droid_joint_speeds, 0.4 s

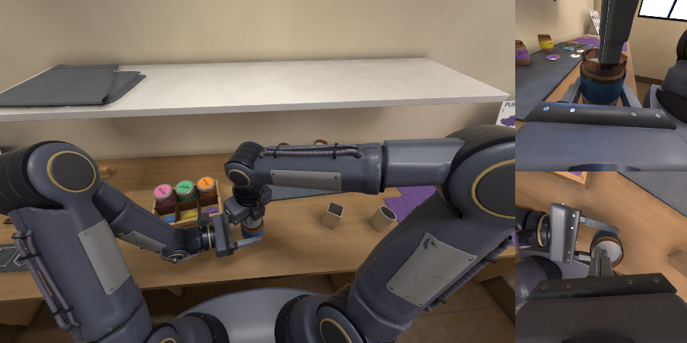R joints -19 17 30 111 -24 70 30, 311 -21 164, 3 2 -100, 50 -86 0, 0. L joints -10 37 -9 140 100 67 1, 318 -35 103, 15 -98 -14, -99 -16 0, 65. Torso joints 421. Base. Head -8 46. Camera 52 -10 635, 68 -9 -73, -13 -99 0

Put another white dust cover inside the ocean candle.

[0.01, 0.02, 0.00, -0.03, 0.02, 0.03, -0.02, 1.00, 0.00, 0.00, 0.00, 0.00, 0.00, 0.00, 0.00, 0.49, 0.000, 0.000, 0.000, 0.000, 0.00, 0.00]
